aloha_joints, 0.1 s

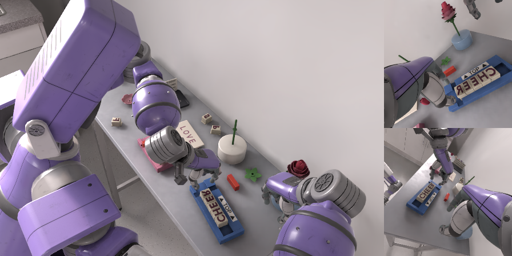R joints 115 74 -74 95 122 -83 -59, 459 -307 1011, -1 0 -100, 16 99 0, 24, tips 15 20 124, 15 75 125, 6 43 74, -10 40 66. L joints 125 6 -96 118 56 -92 105, 406 -113 939, 0 0 -100, -99 16 0, 20, tips 14 -23 124, 15 -71 126, 6 -45 64, -10 -42 57. Torso joints 385. Base. Camera 48 -531 1718, 42 56 -72, 81 -59 1
[2.177, 0.098, -1.683, 2.066, 0.969, -1.602, 1.834, 0.21, 0.014, -0.023, 0.124, 0.015, -0.071, 0.126, 0.006, -0.045, 0.064, -0.010, -0.042, 0.057, 2.016, 1.296, -1.293, 1.663, 2.130, -1.449, -1.022, 0.25, 0.015, 0.020, 0.124, 0.015, 0.075, 0.125, 0.006, 0.043, 0.074, -0.010, 0.040, 0.066, 0.385, 0.000, 0.000, 0.000]

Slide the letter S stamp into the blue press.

[2.179, 0.256, -1.681, 2.136, 0.962, -1.588, 1.791, 0.25, 0.015, -0.020, 0.124, 0.015, -0.074, 0.126, 0.006, -0.045, 0.070, -0.010, -0.040, 0.065, 2.016, 1.297, -1.293, 1.663, 2.130, -1.449, -1.022, 0.25, 0.015, 0.020, 0.124, 0.014, 0.074, 0.125, 0.006, 0.043, 0.074, -0.010, 0.040, 0.066, 0.385, 0.000, 0.000, 0.000]
